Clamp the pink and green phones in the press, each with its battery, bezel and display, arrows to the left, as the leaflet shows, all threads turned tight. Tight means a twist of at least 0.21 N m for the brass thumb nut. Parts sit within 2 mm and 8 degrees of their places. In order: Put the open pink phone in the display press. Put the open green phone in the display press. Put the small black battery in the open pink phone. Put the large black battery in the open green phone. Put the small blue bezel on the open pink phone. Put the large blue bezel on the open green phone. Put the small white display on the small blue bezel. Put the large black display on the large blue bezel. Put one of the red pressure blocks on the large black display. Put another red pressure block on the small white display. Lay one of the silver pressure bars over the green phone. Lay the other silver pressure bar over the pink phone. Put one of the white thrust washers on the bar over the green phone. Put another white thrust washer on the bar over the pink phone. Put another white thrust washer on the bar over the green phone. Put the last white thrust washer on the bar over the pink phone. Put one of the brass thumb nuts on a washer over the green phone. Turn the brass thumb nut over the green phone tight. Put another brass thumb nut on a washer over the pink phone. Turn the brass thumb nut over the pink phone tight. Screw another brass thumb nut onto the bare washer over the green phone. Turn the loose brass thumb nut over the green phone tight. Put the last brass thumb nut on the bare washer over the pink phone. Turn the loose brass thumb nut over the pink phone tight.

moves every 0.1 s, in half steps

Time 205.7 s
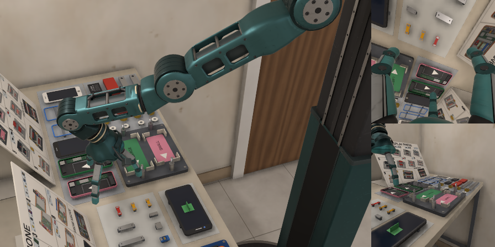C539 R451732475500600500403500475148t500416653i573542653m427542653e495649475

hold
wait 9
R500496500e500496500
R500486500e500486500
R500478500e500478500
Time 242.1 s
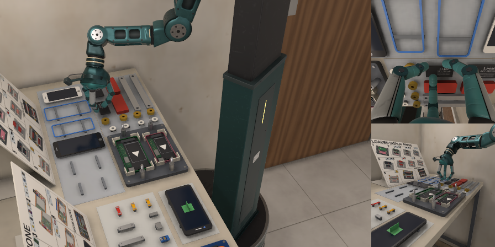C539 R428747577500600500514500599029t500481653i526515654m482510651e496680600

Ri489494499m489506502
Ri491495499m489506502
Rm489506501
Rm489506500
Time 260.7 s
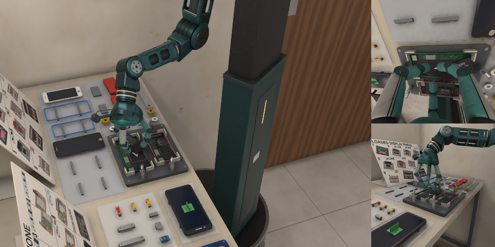C539 R462743518506599487521512597035t500483652i516509652m463521652e508681590

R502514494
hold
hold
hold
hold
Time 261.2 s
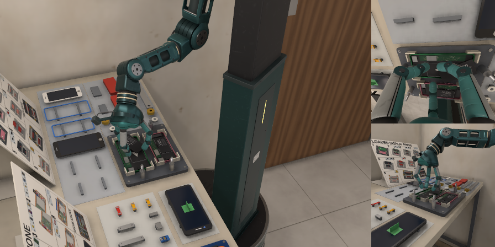C539 R462743517506599486521513597036t500482652i516509652m462522652e508681590

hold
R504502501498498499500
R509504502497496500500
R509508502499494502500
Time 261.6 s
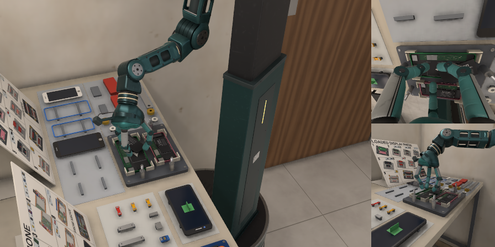C539 R463744518506599485519514597036t500482652i516509652m462522652e508681591

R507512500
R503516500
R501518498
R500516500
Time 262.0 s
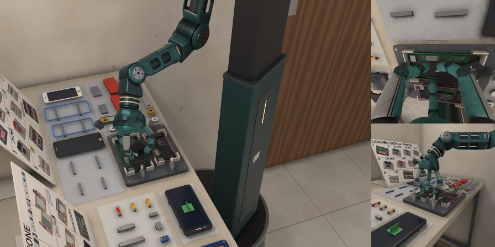C539 R463748517506599485518514597036t500482652i516509652m462522652e508681590

R500510500
hold
hold
Rt500494500i503502500m496502500
Ri504502500
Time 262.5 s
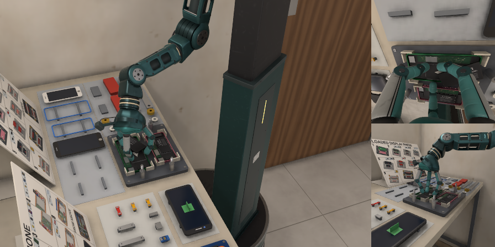C539 R463748517506599485518514597038t500481652i516509652m461522652e508681590

hold
hold
Ri503502501
Ri504502501
Ri505503501
Ri505503502
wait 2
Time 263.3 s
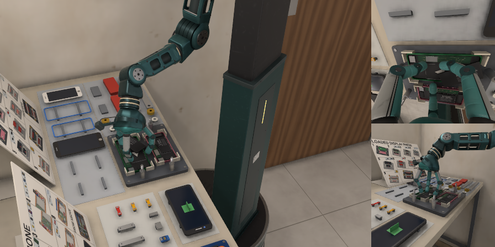C539 R463748517506599485518514597047t500477652i521512652m458524652e508681590

Ri502501501m508496501
Ri500500501
Ri499500500m508496501
Rm508495500
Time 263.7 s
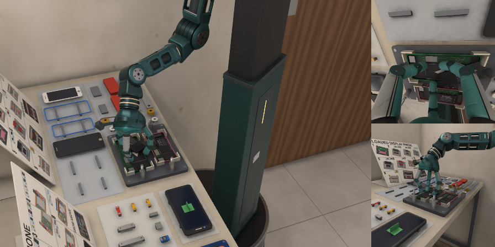C539 R463748518506599485518514597042t500477652i520512652m464521654e508681590

Ri499500500m508495500
Rm508495500
Ri500500501m509495500
hold
hold
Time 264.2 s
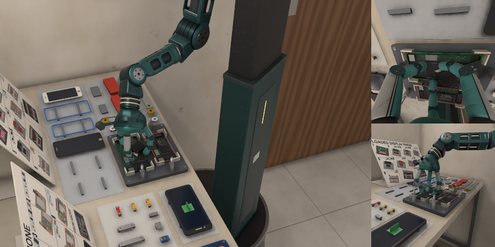C539 R464748518506599485518513597039t500477652i520511653m467519655e508681590

Ri501501500
Ri502501499
hold
Rm510494497
Ri499500500m512493497
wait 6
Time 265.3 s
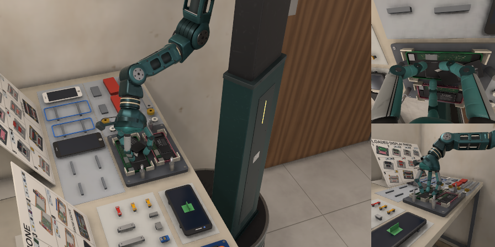C539 R464748518507599485518513598039t500477652i520512652m469518655e508681590

hold
hold
Rm512493497
hold
hold
hold
hold
hold
hold
hold
hold
Rm512493497
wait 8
R487480500501500516500
R479460504503500530500
R470464510504500545500
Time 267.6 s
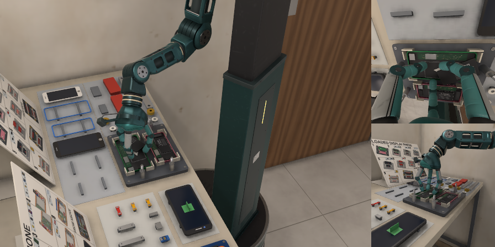C539 R463745519498599487516513598041t500477652i520512652m466520656e511682593

R465480516504500555500
R479498514503498540500
R491506506501498518500
R497512500
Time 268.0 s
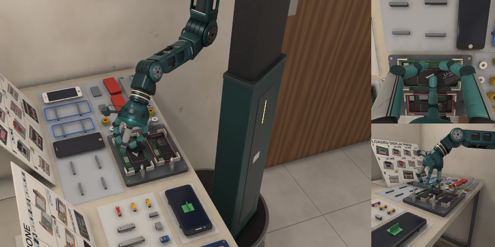C539 R457743521472595488512515598030t500477652i520512652m480512652e516683597

R500516500
R498514499
R500510500
hold
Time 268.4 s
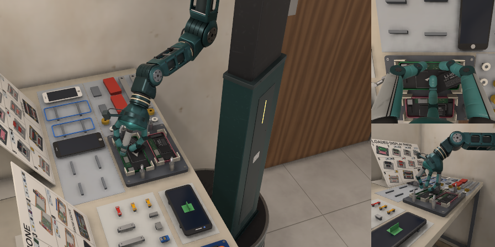C539 R457746521471595489512515598030t500477652i520512652m480511652e515683597

hold
R504500501
R506500502
R502500504
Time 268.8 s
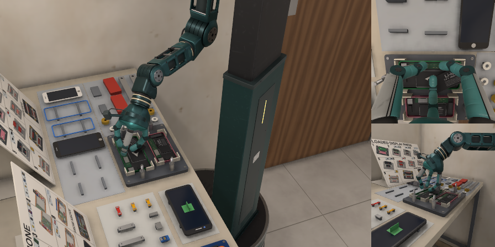C539 R458746521471595489512515598030t500477652i520512652m480511652e516683597

R495500504
R493500502
R494500498
R495500496
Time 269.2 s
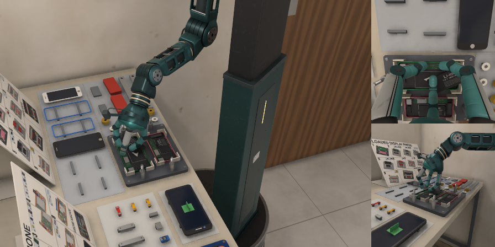C539 R457746522472595489512515598030t500477652i520512652m480511652e515683597

R498500493
R500500493
R504500495
R506500499
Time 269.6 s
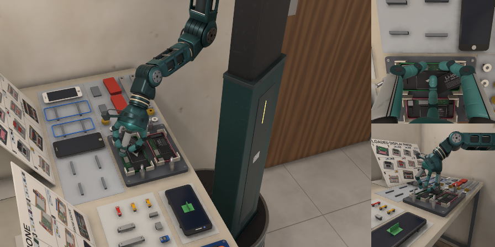C539 R457746521471595489512515598030t500477652i520512652m480511652e515683596

R506500499
R506498502
R505500504
R501500506
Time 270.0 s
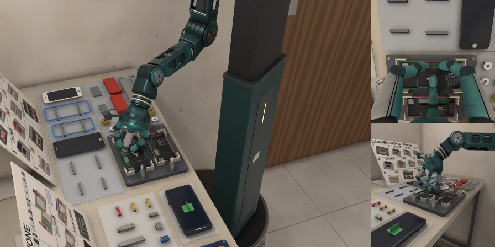C539 R458746521471595489512515598030t500477652i520512652m480511652e516683597

hold
R496500502
R496500499
R497492498
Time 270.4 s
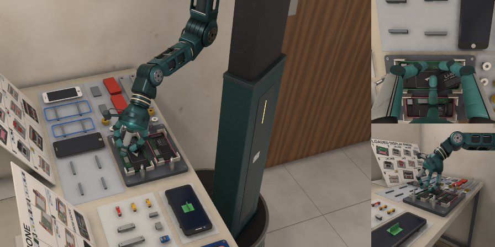C539 R457746521471595489512515598030t500477652i520512652m480511652e515683597

R498484499
R500478500
R502476501
R502484501
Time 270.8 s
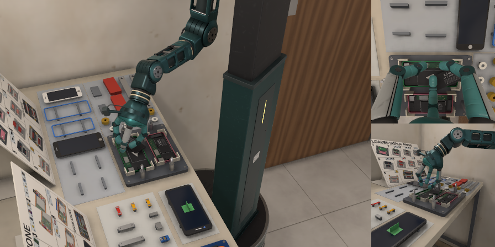C539 R457741521471595488512515598030t500477652i520512652m480511652e516683597

R500494500
hold
hold
hold
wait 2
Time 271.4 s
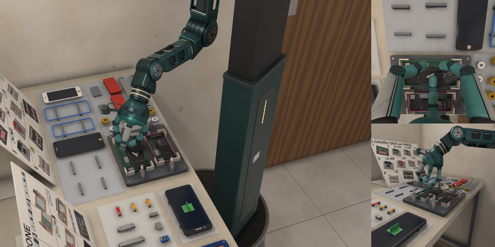C539 R457741521471595489512515598030t500477652i520512652m480511652e516683597

R502502501501496498500
R503504502506488495500
R506506505514476488500
R510508507520464483500
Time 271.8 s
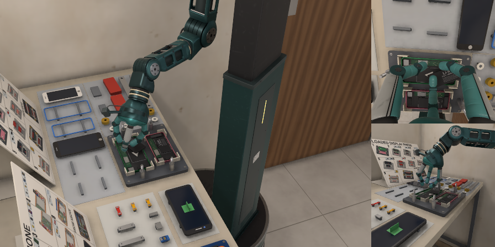C539 R458741522476597491503510599030t500477652i520512652m480511652e514683596

R512510507522456477500
R512510507519458474500
R509506504514470481500
R505502504508484489500
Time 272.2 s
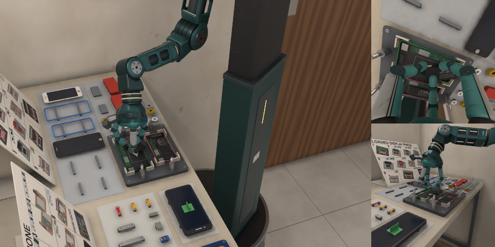C539 R461744523493600500475498597030t500477652i520512652m480511652e506681588

R503500502504494495500
R502500501500498497500
hold
R497498500500500500500
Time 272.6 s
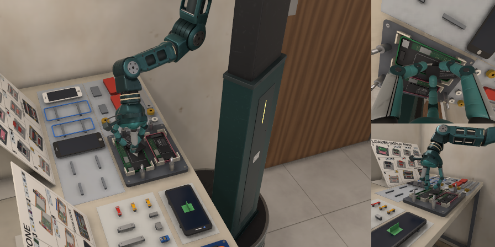C539 R462744524496600501472498596030t500477652i520512652m480511652e505680587

hold
R500500500t500506500i495497500m495503499
Rm488507501
Rm488507502
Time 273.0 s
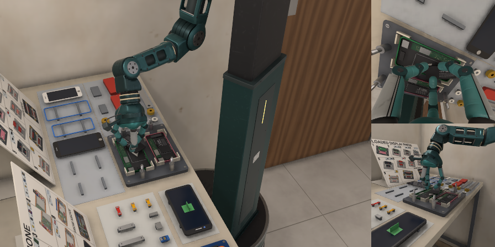C539 R462744524495600502472497596028t500481652i517510652m476514652e505680587

Rm487508502
Rm487507501
Rm488507500
Rm489507499
